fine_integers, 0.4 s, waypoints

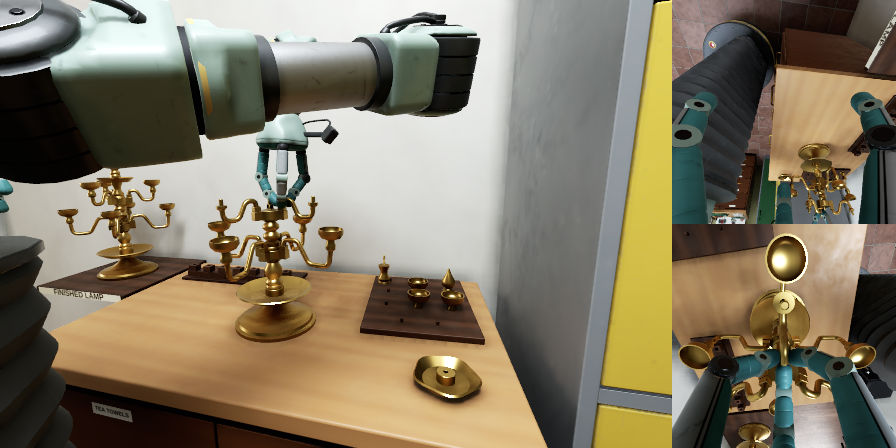R 346 -421 1141, -1 7 -100, -38 92 7, 7, tips 0 -13 145, 11 7 146, -8 5 144. L 429 73 1153, -14 -28 -95, 99 4 -15, 142, tips 0 82 147, 71 -41 147, -71 -41 147. Base. Camera -235 -348 1198, 94 -28 -18, -29 -96 -2
34588,-42115,114126,-6049,30774,1158,745,0,-1293,14530,1080,670,14606,-834,462,14444,42930,7287,115297,20621,22020,-4565,14210,0,8200,14657,7109,-4104,14653,-7109,-4104,14653,0,0,0

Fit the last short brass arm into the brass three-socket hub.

34840,-42672,116593,-6939,30617,1114,3560,0,-2827,14586,2353,1314,14611,-2254,1275,14587,42939,7290,115295,20622,22020,-4574,14210,0,8202,14656,7110,-4104,14652,-7110,-4105,14652,-14,-9,0
